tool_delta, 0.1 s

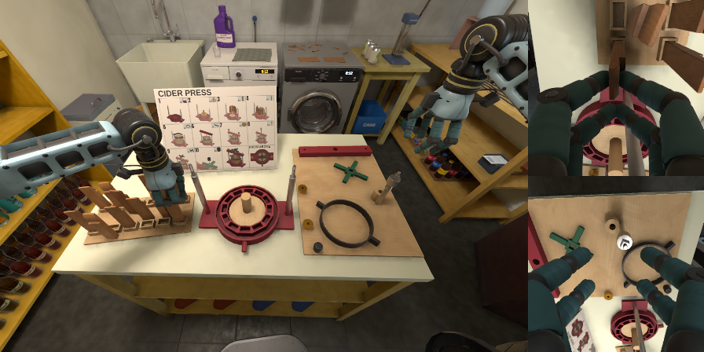R 397 322 412, -1 100 -1, -4 -1 -100, 45, tips 19 -30 131, 19 30 131, -19 30 131, -19 -30 131. L -242 452 328, 0 100 -1, -14 1 99, 2, tips 19 8 131, 19 -11 131, -19 -5 130, -19 5 130. Base. Head -6 48. Camera 1426, 0 74 67, 100 0 0

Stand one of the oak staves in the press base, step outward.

R500500500500500500499t500499500i500500500m500500500r500500500 L500500435500500500498t500484492i500525486m500521487r500479487 B500500500
